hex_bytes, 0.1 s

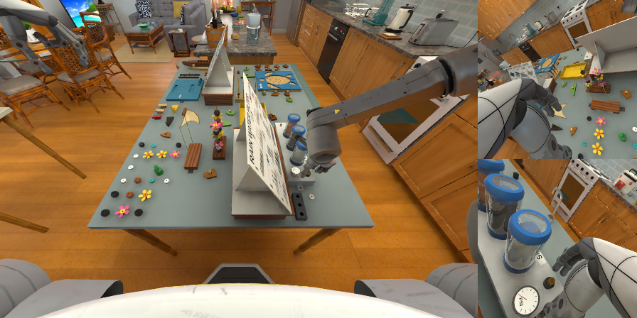R 280 515 365, -14 99 0, 87 12 48, 55, tips 13 15 134, 25 86 135, 6 87 135, -11 44 72. L -450 162 453, 0 100 0, -70 0 -71, 62, tips 12 -12 134, 26 -90 135, 6 -90 135, -11 -43 71. Base. Head 0 50. Camera 593, 0 77 64, 100 0 0

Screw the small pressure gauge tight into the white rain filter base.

82D7B87C97EA7E780376B8008008008008008008008008008008008008047FD7FE800800800674800800800800800800800800800800800800800800800800800
